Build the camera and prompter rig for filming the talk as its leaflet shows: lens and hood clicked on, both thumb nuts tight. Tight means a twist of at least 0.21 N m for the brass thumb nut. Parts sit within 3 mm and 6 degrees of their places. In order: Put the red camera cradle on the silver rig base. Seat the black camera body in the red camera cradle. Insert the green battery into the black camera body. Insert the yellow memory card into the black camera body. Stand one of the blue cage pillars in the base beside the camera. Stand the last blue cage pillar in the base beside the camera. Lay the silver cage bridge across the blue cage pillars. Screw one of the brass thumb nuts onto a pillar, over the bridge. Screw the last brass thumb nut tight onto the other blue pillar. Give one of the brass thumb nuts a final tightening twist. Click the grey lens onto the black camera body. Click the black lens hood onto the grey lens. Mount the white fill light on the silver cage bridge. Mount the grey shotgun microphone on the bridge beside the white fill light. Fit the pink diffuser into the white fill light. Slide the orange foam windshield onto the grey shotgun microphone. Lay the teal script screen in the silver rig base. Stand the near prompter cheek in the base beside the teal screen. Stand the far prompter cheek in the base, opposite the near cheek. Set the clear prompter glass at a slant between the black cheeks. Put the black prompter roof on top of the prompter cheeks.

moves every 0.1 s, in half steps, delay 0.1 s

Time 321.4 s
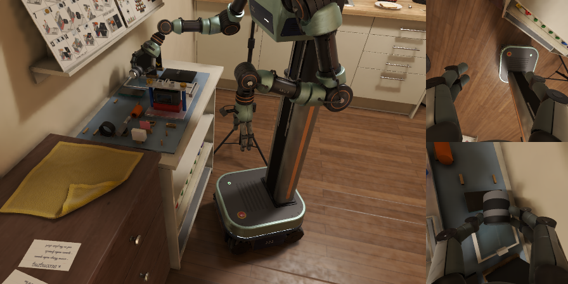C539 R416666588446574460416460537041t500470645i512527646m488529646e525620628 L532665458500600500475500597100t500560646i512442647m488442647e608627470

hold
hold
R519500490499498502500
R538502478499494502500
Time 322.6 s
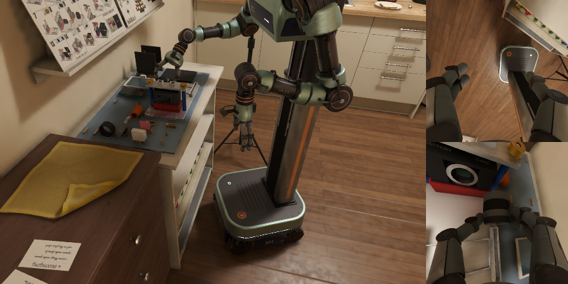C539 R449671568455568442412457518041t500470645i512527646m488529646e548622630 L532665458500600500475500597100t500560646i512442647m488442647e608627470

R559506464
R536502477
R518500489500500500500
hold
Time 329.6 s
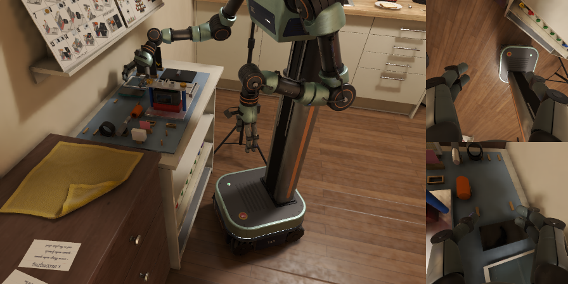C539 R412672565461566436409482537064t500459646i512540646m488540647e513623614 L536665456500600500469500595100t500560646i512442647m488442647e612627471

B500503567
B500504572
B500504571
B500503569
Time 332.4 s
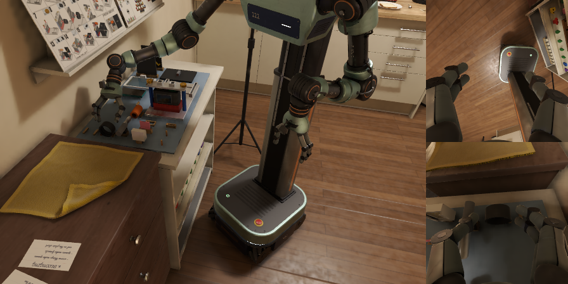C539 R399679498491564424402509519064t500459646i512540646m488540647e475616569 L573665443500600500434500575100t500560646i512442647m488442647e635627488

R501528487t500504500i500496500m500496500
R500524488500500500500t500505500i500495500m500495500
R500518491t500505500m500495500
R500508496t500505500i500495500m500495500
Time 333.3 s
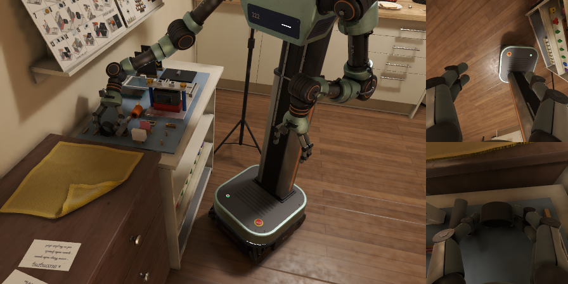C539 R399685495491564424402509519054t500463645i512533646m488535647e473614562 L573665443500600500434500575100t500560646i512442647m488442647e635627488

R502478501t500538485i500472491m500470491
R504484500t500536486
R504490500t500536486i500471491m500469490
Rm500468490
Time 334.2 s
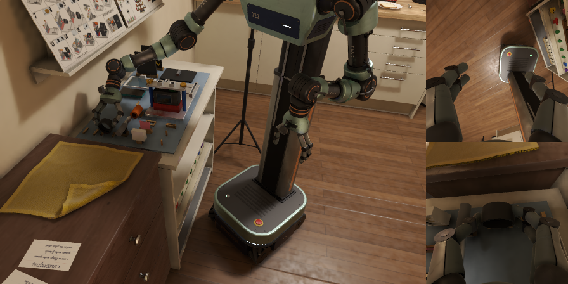C539 R399681495491564424402509519050t500467645i512532646m488535647e474615565 L573666443500600500434500575100t500560646i512442647m488442647e635627488

R520458525497500501500
R532450529496500500500
R547452526496500500500
R560458520496500500500
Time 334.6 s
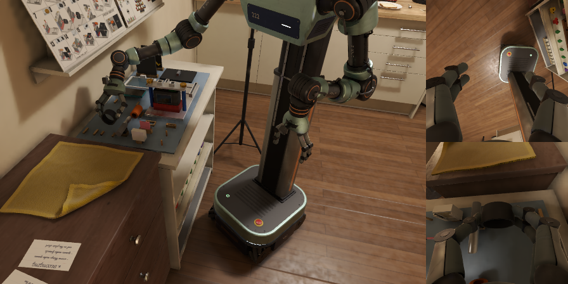C539 R406671501491563423402509519049t500467645i512532646m488535647e481618581 L573665443500600500434500575100t500560646i512442647m488442647e635627488

R568478510496500500500
R566496505
R550506501497498501500
R530508501
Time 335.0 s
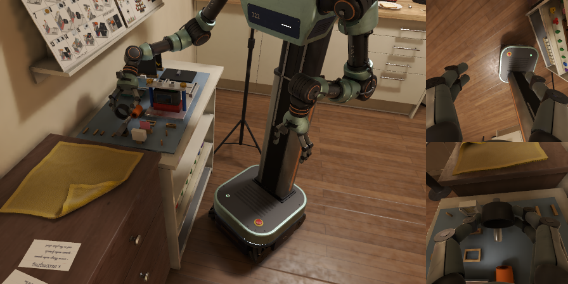C539 R417669503491562422402509519049t500467645i512532646m488535647e488620590 L573665443500600500434500575100t500560646i512442647m488442647e635627488

R516506500
hold
hold
hold
R502492501 L502494501
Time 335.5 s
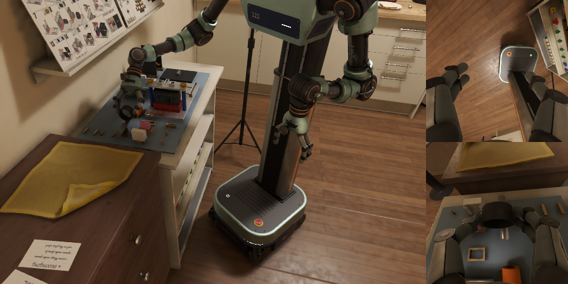C539 R420670503491561421402509518049t500467645i512532646m488535647e491620592 L572666443500600500434500575100t500560646i512442647m488442647e635627488

R502482501e502484501 L502484501e500484500
R502466501e502468501 L503468499e502466501
R502452501e502456501 L504454500e501456498
R503446502e499456506 L503446502e500458496
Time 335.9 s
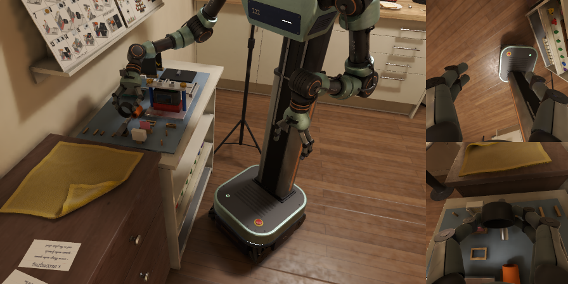C539 R420665503491561421402509518049t500467645i512532646m488535647e490617592 L572661443500600500434500575100t500560646i512442647m488442647e635624488

R502446501e500456504 L502446501e498458495
R503456499e500458500 L503458499e498460499
R503456499e501460498 L503460499e500458500
R503458499e503460499 L502462501e500458500
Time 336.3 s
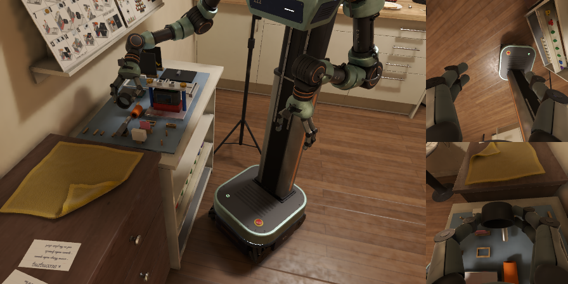C539 R420654503491561421402509518049t500467645i512532646m488535647e490605593 L573649443500600500434500575100t500560646i512442647m488442647e635612487

R502456501e500460500 L502458501e500460500
R502460501e501460498 L502460501e499458502
R502474501e503466495 L503474499e502460505
R503488499
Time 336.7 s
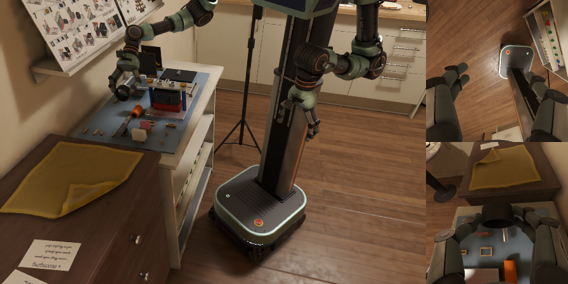C539 R420647503491561421402509518049t500467645i512532646m488535647e490599593 L572642443500600500434500575100t500560646i512442647m488442647e635606487

hold
hold
hold
hold
R514492517
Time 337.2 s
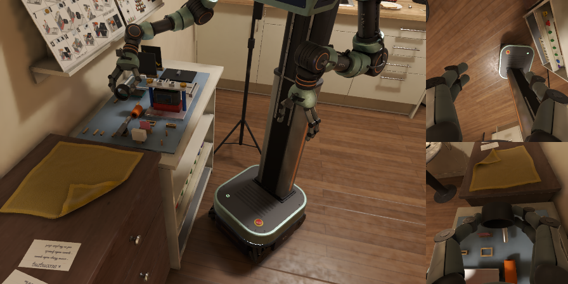C539 R420646503491561421402509518049t500467645i512532646m488535647e491597592 L573642443500600500434500575100t500560646i512442647m488442647e635603487

R524490534
R532488557
R535486577
R533488592
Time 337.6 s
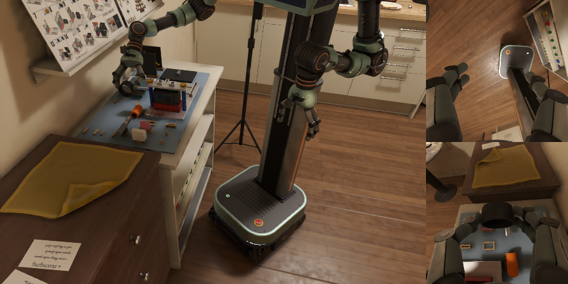C539 R424645509491561422402509518049t500467645i512532646m488535647e492593601 L573642443500600500434500575100t500560646i512442647m488442647e635603487

R527492598
R518496599
R511500598
R506506595
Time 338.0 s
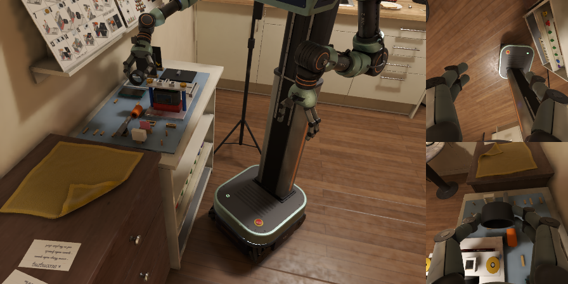C539 R429643530491561421402509518049t500467645i512532646m488535647e491576621 L573641443500600500434500575100t500560646i512442647m488442647e635603487

R505508590
R509512594
R513518595499502502500
R523528593
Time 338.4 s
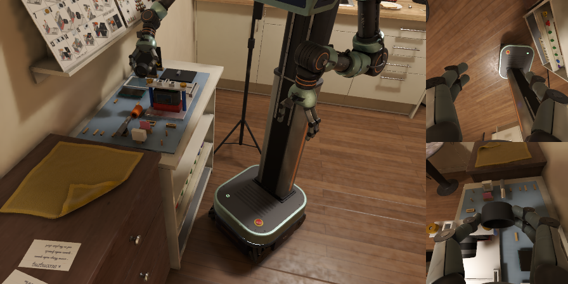C539 R431647553491561422402509518049t500467645i512532646m488535647e487557630 L573642443500600500434500575100t500560646i512442647m488442647e635603487

R534536583
R552548563
R568556543
R579560519
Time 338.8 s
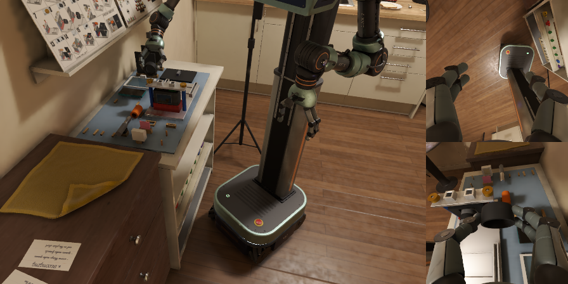C539 R439656569490561421402509519049t500467645i512532646m488535647e495561632 L572641443500600500434500575100t500560646i512442647m488442647e635603487

R581558502
R577554490
R568546485501500498500
R549532486
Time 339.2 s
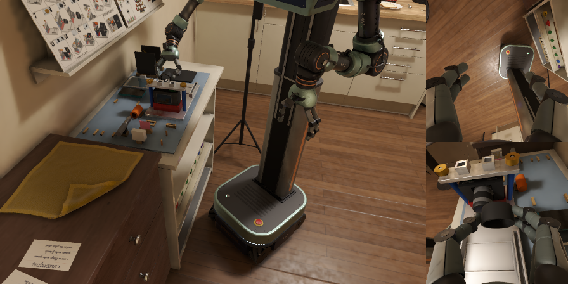C539 R454667570490561421402508519049t500467645i512532646m488535647e505569632 L573641443500600500434500575100t500560646i512442647m488442647e635603487

R532520488
R516508493
hold
R502498501
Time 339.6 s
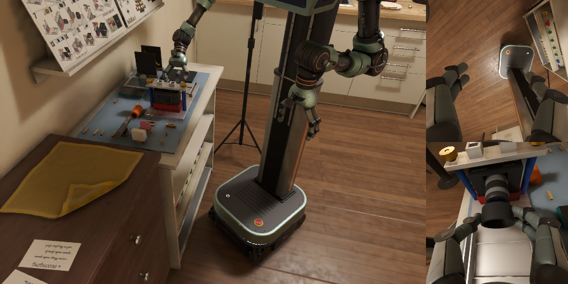C539 R461673568490561421402509520049t500467645i512532646m488535647e511573631 L573641443500600500434500575100t500560646i512442647m488442647e635603487

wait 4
Rt500535487i500470490
R499498497
hold
hold
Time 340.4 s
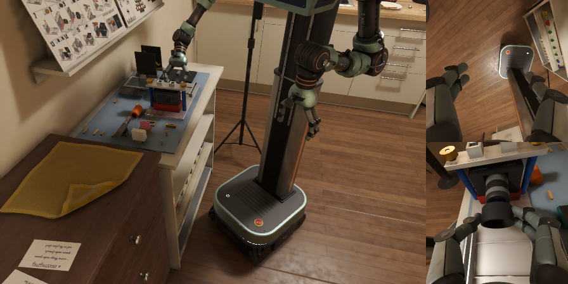C539 R461673568490561421402509519049t500467645i512532646m488534647e511573631 L573641443500600500434500575100t500560646i512442647m488442647e635603487

hold
R499498490496498503500
R495498484494496503500
R493498480
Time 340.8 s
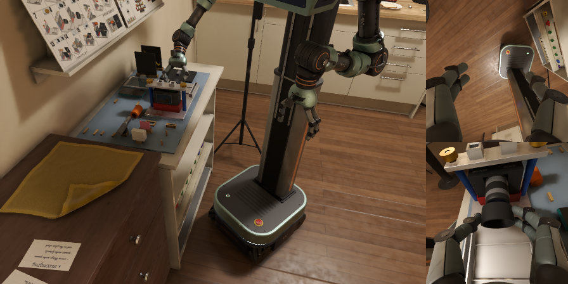C539 R461673567490559420402508518049t500467645i512532646m488534647e511574631 L573641443500600500434500575100t500560646i512442647m488442647e635603487

R495498481
R497498480
R500498484
R500498491
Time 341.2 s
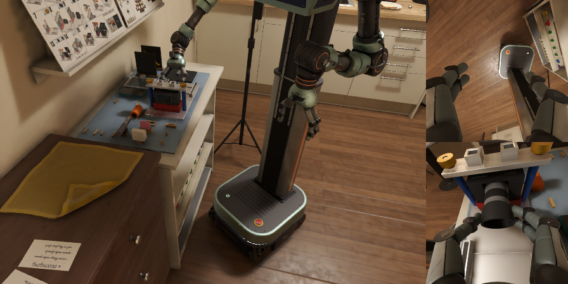C539 R459673563491559419402508517049t500467645i512532646m488534647e511576629 L573641443500600500434500575100t500560646i512442647m488442647e635603487

hold
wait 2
R499500493
R500502488
R499502486501500498500
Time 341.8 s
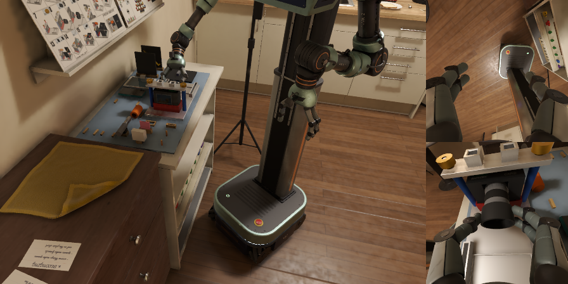C539 R459673563491559420402508517049t500467645i512532646m488534646e511577629 L573641443500600500434500575100t500560646i512442647m488442647e635603487

R498504483
R497504480502500501500
R497506477t500536486i500472492m500470492
hold
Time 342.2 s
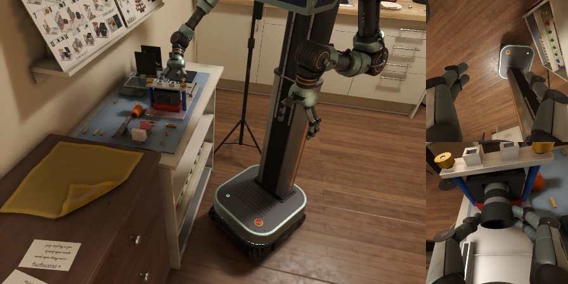C539 R459673562491560420402508518049t500467645i512532646m488534646e512577628 L573641444500600500434500575100t500560646i512442647m488442647e635603487

hold
hold
R499500490498500499500
R500496500497500501500
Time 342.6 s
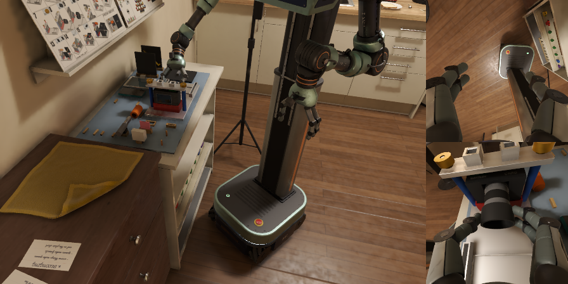C539 R460673562491560420402508518049t500467645i512532646m488534646e511577629 L573641444500600500434500575100t500560646i512442647m488442647e635603487

R501496507497500501500
R502496513
hold
R505498507
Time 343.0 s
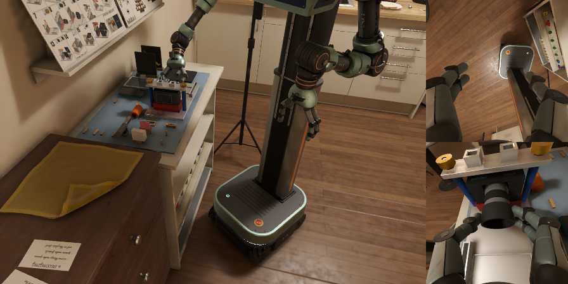C539 R459672563491559420402508518049t500467645i512532646m488535647e511576629 L573642443500600500434500575100t500560646i512442647m488442647e635603487

hold
R503498506
hold
Rt500528491i500478494m500476494
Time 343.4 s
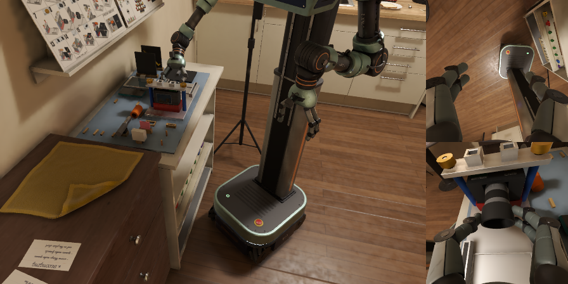C539 R460673563490558419402508518049t500467645i512532646m488535647e511576629 L573641443500600500434500575100t500560646i512442647m488442647e635603487

R502498501t500510498i500492499m500492499
R501498494t500499500i500501500m500501500
Rt500498500i500502500m500502500
R500498496t500497500i500503500m500503500
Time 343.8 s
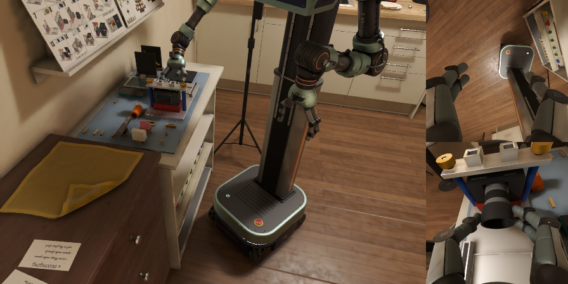C539 R460672563490559420402508518053t500465645i512534647m488536647e512576629 L573641443500600500434500575100t500560646i512442647m488442647e635603487

Rt500497500i500504500m500504500
R501496498t500495500i500505500m500504500 L501500498
R502480508m500502500
R501462514t500504501i500495500m500495500
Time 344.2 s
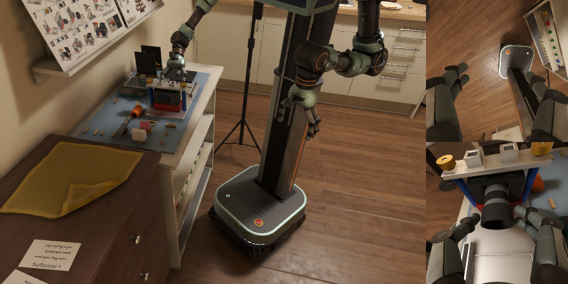C539 R459671563491559420402509518062t500460645i512539647m488540647e511575630 L573642443500600500434500575100t500560646i512442647m488442647e635603488

R483450502t500512501i500488500m500488500
R461442480i500488500m500488500
R445438460t500512500i500488500m500488500
R436438446t500505499i500496499m500496499
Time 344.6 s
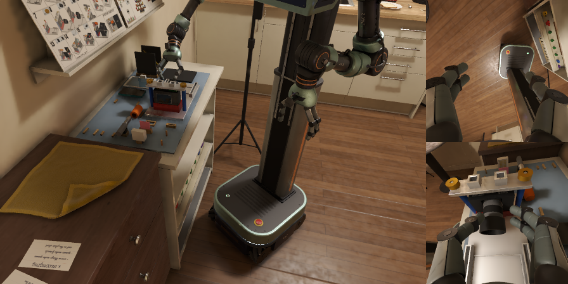C539 R452659560491559420402509518039t500472646i512527647m488528647e501564633 L573641443500600500434500575100t500560646i512442647m488442647e635603488

R432440437507494508500t500516495i500488497m500488497
R440448436514488517500t500503499i500498499m500498499
R452460443516486520500t500511497i500491498m500491498
R465472453516486520500t500494503i500502502m500501502
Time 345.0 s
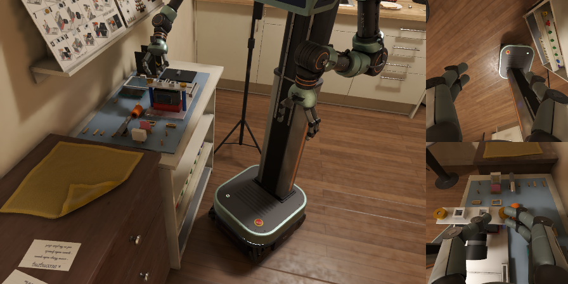C539 R439649547491564424401498511022t500482643i512520645m488521645e490558631 L572641443500600500434500575100t500560646i512442647m488442647e635603488

R476482461516486520500t500495502
R482488462517484519500t500493502
R483494461517484519500
R484498459519484520500i500501500
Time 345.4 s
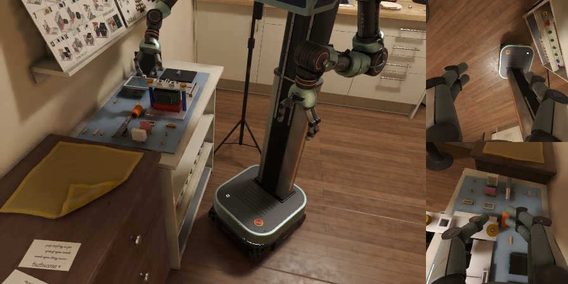C539 R434647539490572431401484498028t500477645i512522647m488522647e489564627 L573641443500600500434500575100t500560646i512442647m488442647e635603488

R487504454520480521500
R488508447524476523500
R490516440532470525500
R494522433537464528500
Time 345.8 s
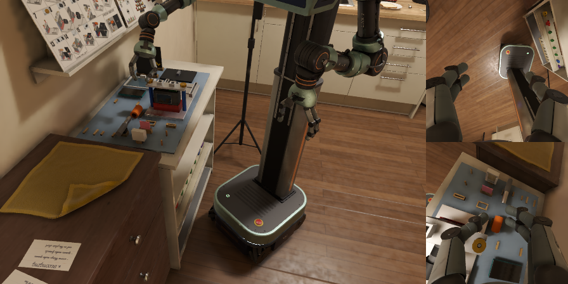C539 R431649528488581443408470476029t500476645i512522647m488522647e493583616 L573641443500600500434500575100t500560646i512442647m488442647e635603488

R498530426539458529500
R502536419543452529500
R506538416545448526500
R510538414547444522500
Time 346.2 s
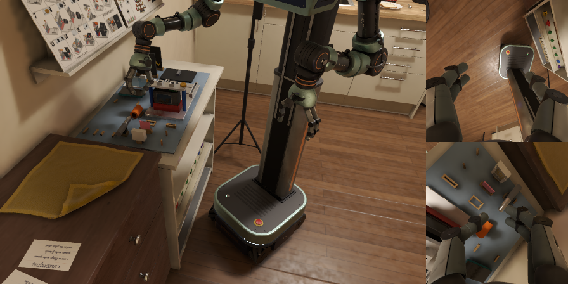C539 R431656514487591462426465443029t500476645i512522647m488522647e498599593 L573641443500600500434500575100t500560646i512442647m488442647e635603488

R512542410547442518500
R512542406548442513500
R515540405543448508500
R514536414536456506500
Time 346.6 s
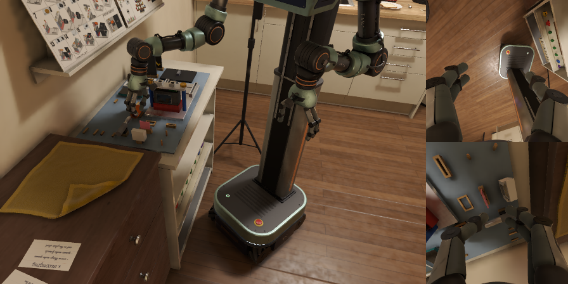C539 R433665494487598489461484409029t500476645i512522647m488522647e502606556 L573642443500600500434500575100t500560646i512442647m488442647e635603488

R513528436526468503500
R508516461515480502500
R504506484
hold
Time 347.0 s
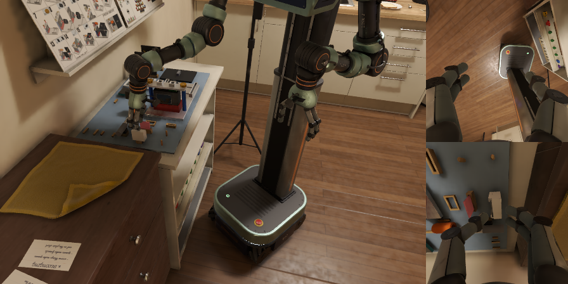C539 R435671481486599503481500402029t500476645i512522647m488522647e500599534 L573642443500600500434500575100t500560646i512442647m488442647e635603488

R500500504500500500500
hold
R499498502
hold
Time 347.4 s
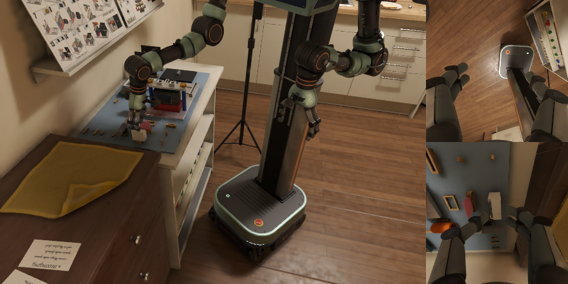C539 R435671482486599503481500402029t500476645i512522647m488522647e500599534 L573642443500600500434500575100t500560646i512442647m488442647e635603488

hold
hold
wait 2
R501500503
hold
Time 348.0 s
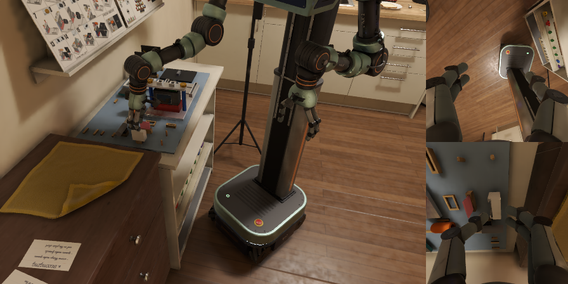C539 R435671482486599503481500402029t500476645i512522647m488522647e500599534 L573642443500600500434500575100t500560646i512442647m488442647e635603488

R503498504
hold
hold
R499512502
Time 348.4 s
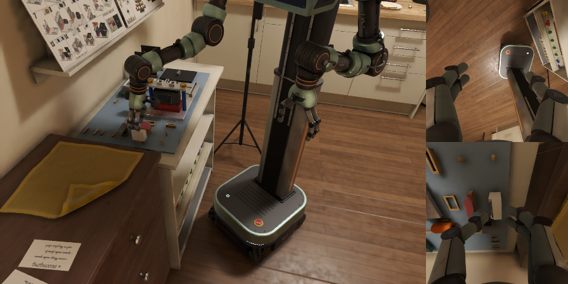C539 R435671482486599503481500402029t500476645i512522647m488522647e500599535 L573642443500600500434500575100t500560646i512442647m488442647e635603488

R496526503
R496532503
R498530503499500502500t500504500i500496500m500495500
R501526503t500505500i500495500m500494500
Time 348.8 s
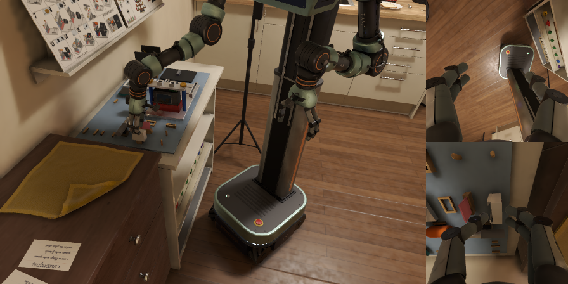C539 R434677482486599503481500402029t500476645i512522647m488522647e498598534 L573642443500600500434500575100t500560646i512442647m488442647e635603488

R501520503t500505500i500495500m500494500
R499510502t500505500i500495500m500494500
Rt500505500i500495500m500494500
R502500501t500502500i500495500m500499499
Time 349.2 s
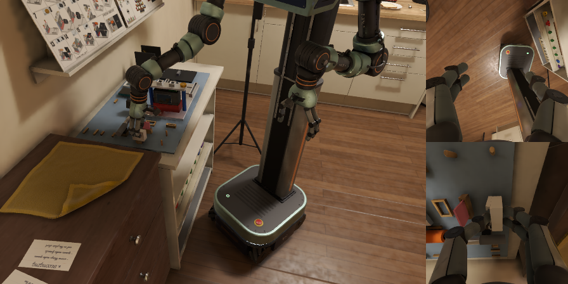C539 R434680482486599503481500402017t500482646i512516647m488516648e497597533 L573642443500600500434500575100t500560646i512442647m488442647e635603488

R503498502t500506497i500495498m500494497
R503488504t500519491i500485494m500483493
R501476503t500531483i500476488m500474488
R500474500t500533480i500474486m500473486
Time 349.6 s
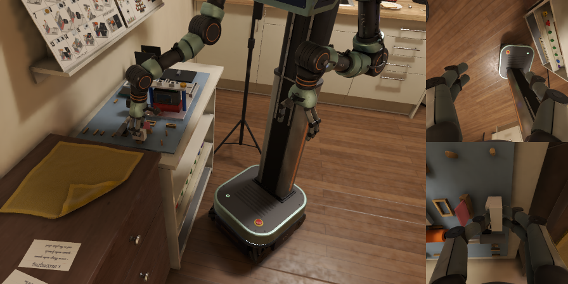C539 R434678483486599502481500402013t500484645i512515646m488514646e498598534 L573642443500600500434500575100t500560646i512442647m488442647e635603488

R502478501i500474487
R502486501m500473486
hold
Rt500531481
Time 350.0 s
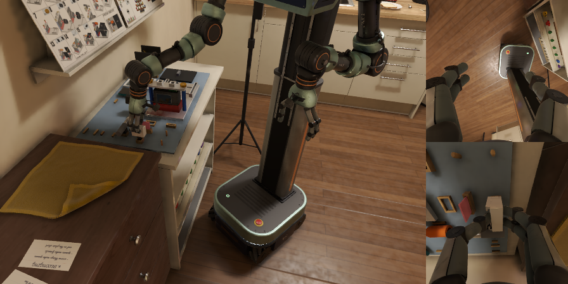C539 R434676482486599503481500402012t500485644i512514646m488514646e499599534 L573642443500600500434500575100t500560646i512442647m488442647e635603488

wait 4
R502496501
hold
hold
hold
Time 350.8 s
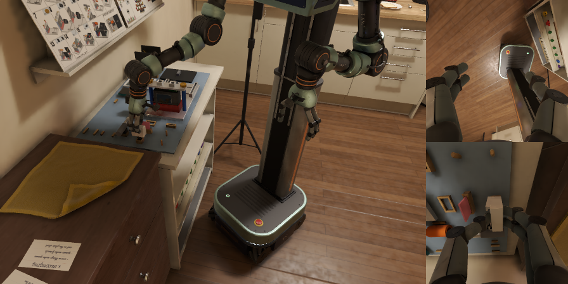C539 R434675482486599503481500402012t500485644i512514646m488514646e499599534 L573642443500600500434500575100t500560646i512442647m488442647e635603488

R504484514
R507468532
R511450550
R517438564
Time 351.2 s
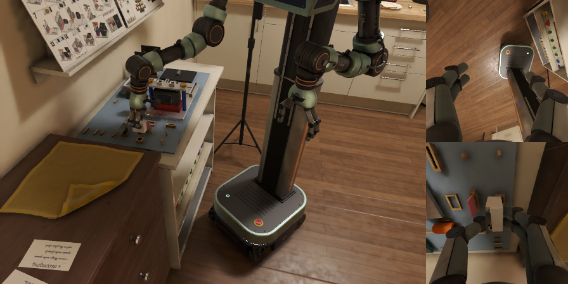C539 R435671486486599502481500402012t500485644i512514646m488514646e501601537 L573642443500600500434500575100t500560646i512442647m488442647e635603488

R523432573
R529430578500498500500
R533432580
R536434582502498501500
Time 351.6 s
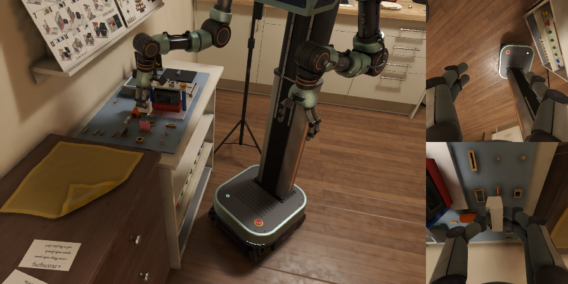C539 R440657502485599502482499402012t500485644i512514646m488514646e508607551 L573642443500600500434500575100t500560646i512442647m488442647e635603488

R541440583
R545444583
R549454585500498500500
R554462588
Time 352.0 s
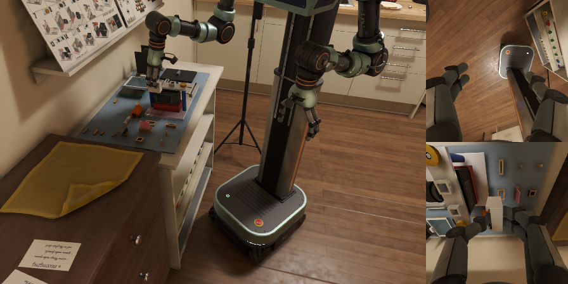C539 R449644519484599502483499401012t500485644i512514646m488514646e513609569 L573642443500600500434500575100t500560646i512442647m488442647e635603488

R556478584
R553492573
R540500555
R527504534
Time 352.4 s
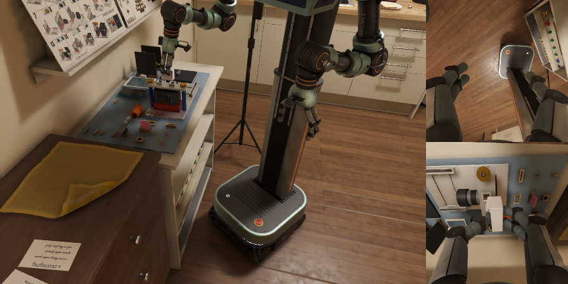C539 R461641537484599502484499401012t500485644i512515646m488514646e515602598 L573641443500600500434500575100t500560646i512442647m488442647e635603487

R513504514
hold
hold
hold
